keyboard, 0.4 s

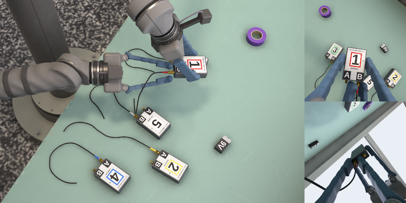R 42 915 526, 100 8 5, -1 -49 87, 16. L 105 907 544, 42 91 2, 5 0 -100, 53. Camera 1081, 0 90 44, 100 -1 0

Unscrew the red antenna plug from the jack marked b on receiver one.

R> d2 r1 i35 e3 j2 L> x10
